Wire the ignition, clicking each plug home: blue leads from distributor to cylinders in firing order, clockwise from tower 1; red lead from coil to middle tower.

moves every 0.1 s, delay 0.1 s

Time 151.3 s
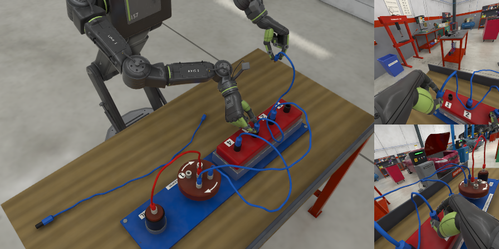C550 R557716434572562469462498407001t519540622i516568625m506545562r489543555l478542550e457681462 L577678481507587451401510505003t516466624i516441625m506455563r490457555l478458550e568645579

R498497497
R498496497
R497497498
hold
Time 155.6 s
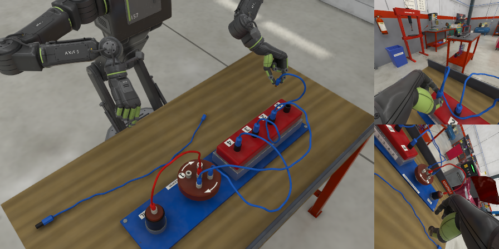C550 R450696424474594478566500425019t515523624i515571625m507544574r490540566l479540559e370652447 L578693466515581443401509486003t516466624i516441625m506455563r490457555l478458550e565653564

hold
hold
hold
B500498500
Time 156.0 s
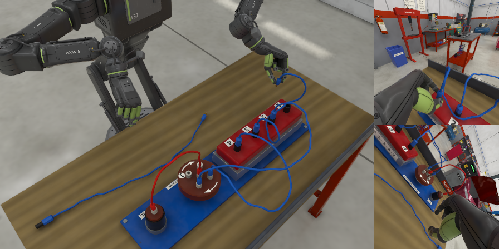C550 R451696424474594478566500425019t515523624i515571625m507544574r490540566l479540559e370652447 L578693467515581443401509486003t516466624i516441625m506455563r490457555l478458550e565653565

B499492500
B498483500
B497473500
B496465500
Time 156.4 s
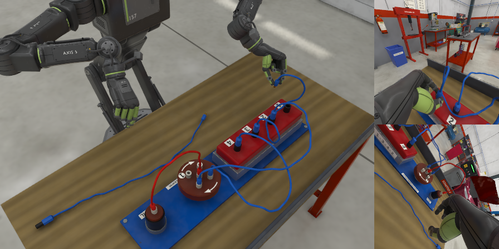C550 R446696421474594477566500425019t515523624i515571625m507544574r490540566l479540559e365652443 L574693464515581443401508486003t516466624i516441625m506455563r490457555l478458550e559653561

B495458500
L497498499 B494452500
B494446500
B494443500
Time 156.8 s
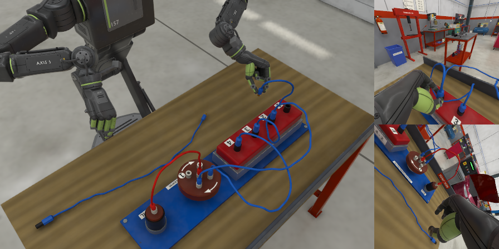C550 R429696409474594477566500425019t515523624i515571625m507544574r490540566l479540559e348652431 L556693451515581443401509486003t516466624i516441625m506455563r490457555l478458550e542653549

B493441500
B493440500
B493440500
B494441499
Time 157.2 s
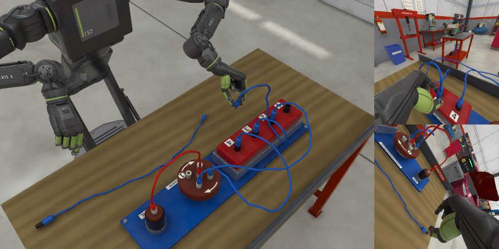C550 R407696393474594478566500425019t515523624i515571625m507544574r490540566l479540559e326652416 L534692436515581443401509486003t516466624i516441625m506455563r490457555l478458550e521653534

B494444499
B494449500
B494455500
B495461500
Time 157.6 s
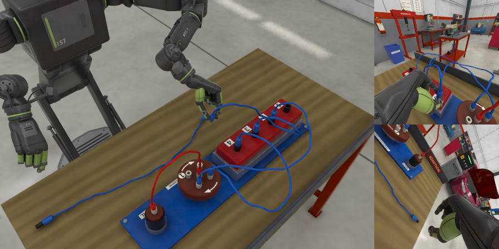C550 R390696381474594478566500425019t515523624i515571625m507544574r490540566l479540559e312652406 L517693423515581443401509486003t516466624i516441625m506455563r490457555l478458550e506653523

B497469500
B498478500
B499487500
hold
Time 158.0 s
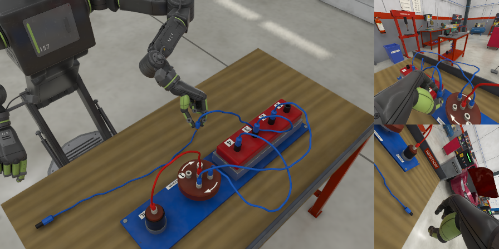C550 R379696374474594478566500425019t515523624i515571625m507544574r490540566l479540559e300652397 L507693416515581443401509486003t516466624i516441625m506455563r490457555l478458550e494653515

hold
hold
hold
hold
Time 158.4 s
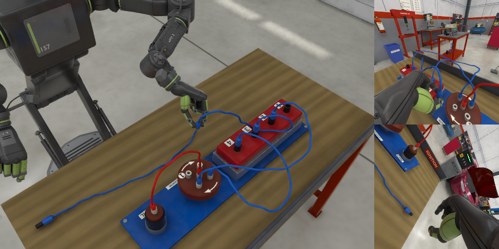C550 R380696374474594477566500425019t515523624i515571625m507544574r490540566l479540559e299652397 L508693417515581443401508486003t516466624i516441625m506455563r490457555l478458550e494653515

hold
hold
hold
hold
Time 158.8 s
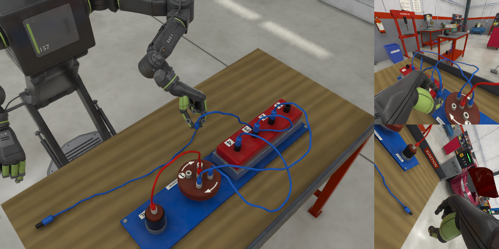C550 R379696374474594478566500425019t515523624i515571625m507544574r490540566l479540559e299652397 L507693416515581443401509486003t516466624i516441625m506455563r490457555l478458550e494653515

L501499498
L501500492499499500500
L502508483497495500500
L503519476495492500500
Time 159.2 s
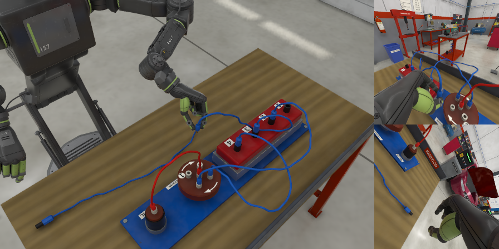C550 R380696374474594478566500425019t515523624i515571625m507544574r490540566l479540559e299652397 L508694412517580442402508482003t516466624i516441625m506455563r490457555l478458550e492655510

L504527473493490500500t500487496i503515495
L503530476492489500500t500484494i503518493
L501528484493491500500t500481493i504521491e485517478
L500524493495493500500t501478491i504523489
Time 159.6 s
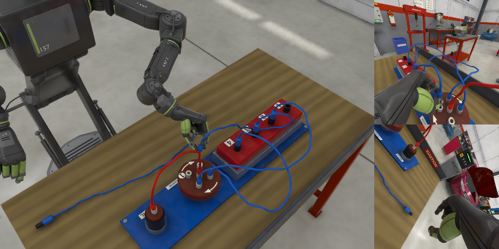C550 R380696374474594478566500425019t515523624i515571625m507544574r490540566l479540559e299652397 L509707402525574438405505468003t516466624i516441625m506455563r490457555l478458550e485663498

L501516499497495500500t501475490i504526488
L500510502t502482494i501518493m500499499
L500503502t502488497i500512496
Lt503488496
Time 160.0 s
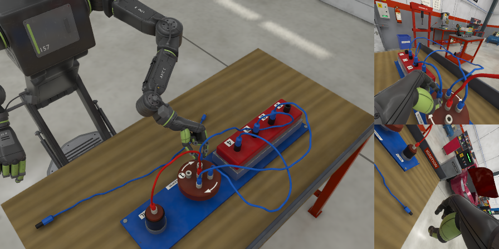C550 R379696374474594478566500425019t515523624i515571625m507544574r490540566l479540559e299652397 L510712401528572437407504464003t514466624i517441625m506455562r490457555l478458550e483667497

L500499501
hold
hold
L500502501501500498500
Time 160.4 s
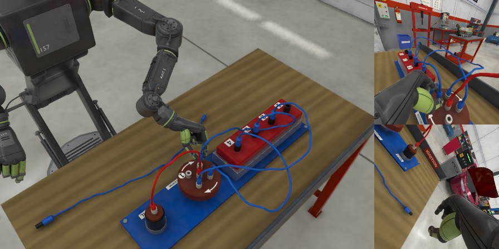C550 R379696374474594478566500425019t515523624i515571625m507544574r490540566l479540559e299652397 L510712401528572437407504464004t516466624i516441625m506454562r490457555l478458550e483667496

L500504500502500495500
L499506501
L500506502
L500506502
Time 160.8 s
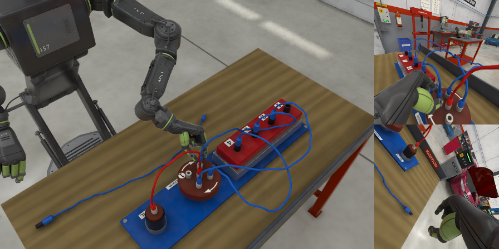C550 R379696374474594478566500425019t515523624i515571625m507544574r490540566l479540559e299652397 L510715401531572438407509464004t516466624i516441625m506454562r490457555l478458550e482668495

L500505501
L500503501
hold
Lt500485495i503516494
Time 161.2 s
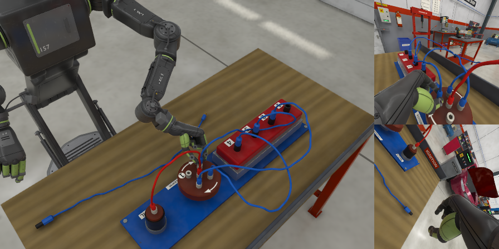C550 R379696374474594478566500425019t515523624i515571625m507544574r490540566l479540559e299652397 L510716401531572438407509464004t516466624i516441625m506454562r490457555l478458550e482669495

Lt501482494i504519492
Lt502476490i505525488m500501501
L500502502t504464482i507536479r500500501l500501501
L499503502t505459477i507540474
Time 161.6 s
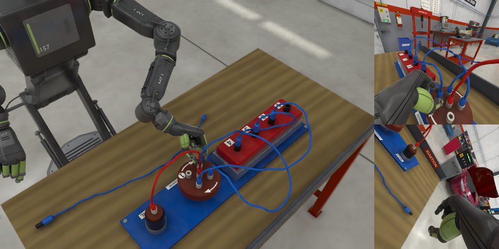C550 R379696374474594478566500425019t515523624i515571625m507544574r490540566l479540559e299652397 L510716401531572438407509464003t516466624i517442625m506455562r490457555l478458551e482669495

L499504501t505461479i508537477
L499504501t503469485i506531483m500499499r500499499l500499499
L498507501t502477490i505525488m500499498r500499498
L498509500t501482493i503519492
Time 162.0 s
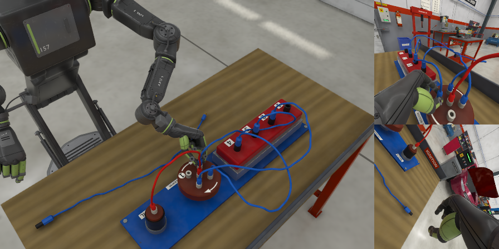C550 R379696374474594478566500425019t515523624i515571625m507544574r490540566l479540559e299652397 L509719401532572438407509464002t516465623i516441625m506455562r490456556l477458550e481671495

L497512500t501480492i504522490m500500499l501500500
L497515500t501476490i505527488m500500501r500501500e495504495
L498515501t501472487i506531484
Lt502468484i507535481
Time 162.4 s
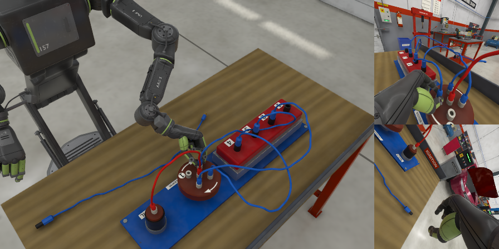C550 R379696374474594478566500425019t515523624i515571625m507544574r490540566l479540559e299652397 L509720401533571437408510463002t518464623i516440625m506455562r490457555l478458550e480671494

Lt503465481i508538478
L498514500t503461477i508541473
L498512500i508541474
L499504501
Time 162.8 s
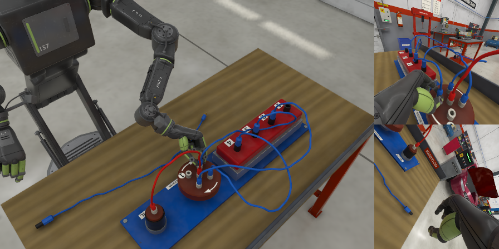C550 R379696374474594478566500425019t515523624i515571625m507544574r490540566l479540559e299652397 L509720401533571437408510463000t519461622i516439625m506454562r490457555l478458550e480671494

L501496501t503464479
L502496501
L501497502
L500497502500500500500
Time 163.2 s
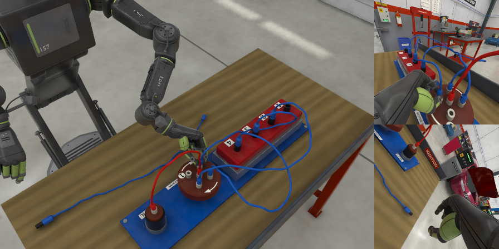C550 R380696374474594478566500425019t515523624i515571625m507544574r490540566l479540559e299652397 L509719401531572438407509464000t517462622i516439625m506454562r490457555l478458550e481670495

Lt504466480i509540477
L500498501t503472486i507534483m500500499r500499499l500500499
L500503501t502479491i505527489m500500498
L499508501t501484494i504522492m500500499
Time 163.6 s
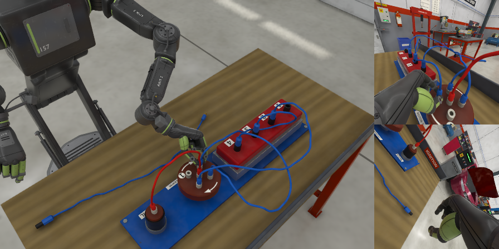C550 R379696374474594478566500425019t515523624i515571625m507544574r490540566l479540559e299652397 L509719401531572438407510464001t517463623i515439625m507454561r490456555l478458550e481671494

L498512501t501481492i504523491
L498514501t501476489i505527488m500500501r500500501l501500501
L497516501t501472487i506532485m500500502
L497519501t501470484i507536481
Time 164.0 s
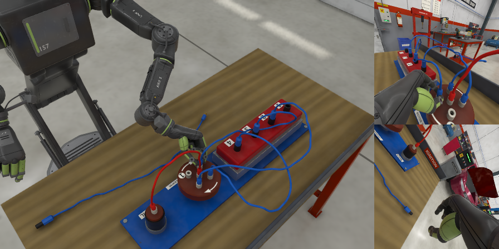C550 R379696374474594478566500425019t515523624i515571625m507544574r490540566l479540559e299652397 L509720401533571438408510463000t519462623i515439625m507455561r490456555l478458550e480672494

L496518500t501466481i508539477
L497517499t502463478i509542474
L498517498
L499517498
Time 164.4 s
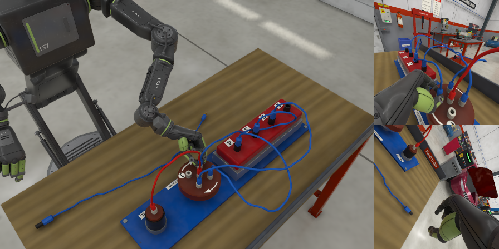C550 R379696374474594477566500425019t515523624i515571625m507544574r490540566l479540559e299652397 L509720401533571438408511463000t520461622i516438625m507454563r490456555l478458550e480673494

L500517499
L499517500
hold
hold
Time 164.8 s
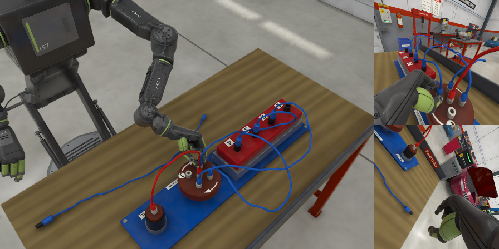C550 R379696374474594477566500425019t515523624i515571625m507544574r490540566l479540559e299652397 L509720401533571438408511463000t520461622i516438625m507454563r490456555l478458550e480673494

L501510501
L503504501e502496501
L503500501
L502497501
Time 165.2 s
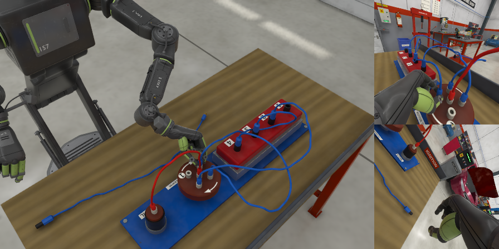C550 R379696374474594478566500425019t515523624i515571625m507544574r490540566l479540559e299652397 L509720401532572438407510464000t518461622i515438625m507454563r490456555l478458550e481671494

hold
L502498502
hold
hold
Rt500502500i500498500 L502499502t503471486i507534484
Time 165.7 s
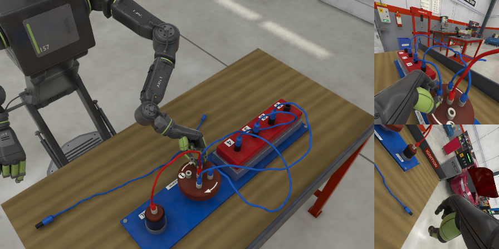C550 R379696374474594478566500425019t515523624i515571625m507544574r490540566l479540559e299652397 L509720401531572439407510464000t518462622i515438625m507454563r490456555l478458550e481671494

Rt501508499i501494499r500500499 L502500502t501489496i502512496
R501497501t500501500i500498500r500500501 L501496503t500501500i500499500
R504494500500501499500t501510498i501491498m500500499r500500499l500500499 L500492503502501500500t500502499i500496500
R510493500501502497500t499497501i499501501m500500501r500500501l500499501 L499484505505503500500t500503499i500494500
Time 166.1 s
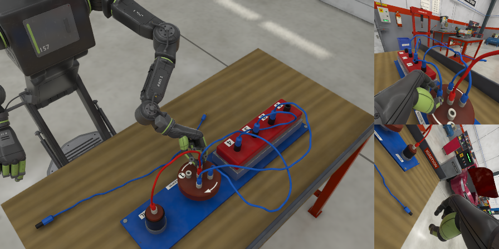C550 R380695374475594478566500425012t516528624i516566625m507544574r490540566l479540559e300652397 L509719401531573439407510464005t517465623i515437625m507454563r490456555l478458550e481670495

R516493500502504494500i499502501 L498476509508506500500t499509500i500492500m500502504r500502504l500502503
R523494498503507490500m500500501 L498470512512508500500t498509501i499496500m500502507r500503506l501503504e510475508
R530496496503509488500t500498500 L498465515515510501500t498507502m500501508r500504505l500501504
R536498494504510486500 L499462522517511501500m500500506r500501505l500501503
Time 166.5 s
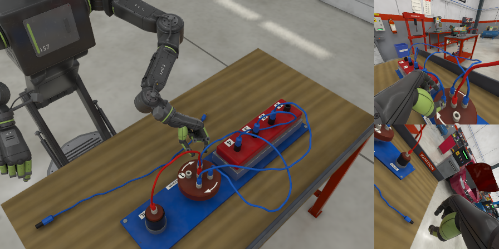C550 R390693372486598484558495419016t515525625i515568626m507544575r490540566l479539560e306652394 L508707406525583449404515477015t516474624i515431625m507457569r490459561l479460554e486660499

R542500494504510485500 L501461530517511500500m500500502r500500504
R547501494504510484500 L504465539516511500500m500500502l500500502e515471530
R549502494504511484500e536507491 L506472546517510501500m500500502r500500502l501500502
R549503494504511485500e538507493 L508482551517510501500r500500502
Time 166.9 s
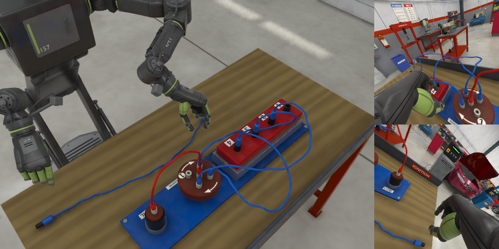C550 R411694369507599492543490410016t515525624i515568626m507544575r490540566l479539560e320655389 L509693422517593468402517497016t515475624i515431625m507457572r490459565l478460557e492648512

R550503494504511484500e539509495 L509489553517511500500m499500502l500500502
R550506494504511484500e538511497 L509500554517511500500l500500502
R549507494504511484500 L508504552517510501500
R548506494504510484500 L508506547516510501500
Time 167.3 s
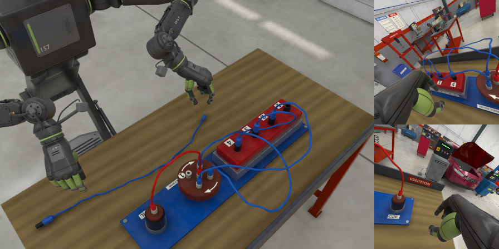C550 R434696366529596495524488404016t515525624i515568626m507544575r490540566l479539560e337659388 L513691445514599490403515517016t515475625i515431625m506457574r490459566l478460559e497644530

R545508494504510484500 L507510543517511500500
R540509494504511484500 L505511537517511500500
R536510495505511484500 L504510532516510500500
R531511496505511484500 L503510527516510500500
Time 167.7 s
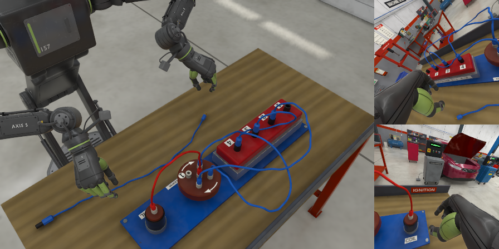C550 R453700363549587496506492401016t515525624i515568626m507544575r490540566l479539560e350667390 L516696463514598512407509535016t515475624i515431625m506457574r490459566l478460559e497644542

R526512497504511484500e520516508 L503509522516510500500
R520513498503510485500 L502507517513508500500
R515513498503508487500 L501506513509505500500
R511512499503506491500 L500504509
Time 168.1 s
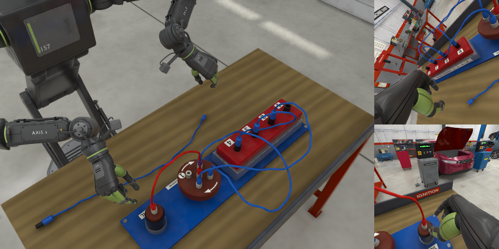C550 R463705362564576493492497400016t515525624i515568626m507544575r490540566l479539560e356672393 L517700470516595528411501546016t515475624i515431625m506457574r490459566l478460559e497644544

R507510500502504494500 L499502506501501500500
R504506500 L499501503
R501504500500501499500
hold
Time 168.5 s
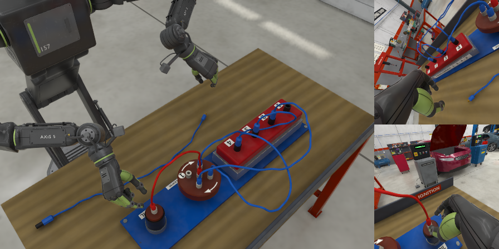C550 R467709362570571491487500401016t515525624i515568626m507544575r490540566l479539560e360677395 L517701473516594530412500548016t515475625i515431625m506457574r490459566l478460559e497645546

hold
L498498500
R499498500
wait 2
R498499500
R498499499 L498498499
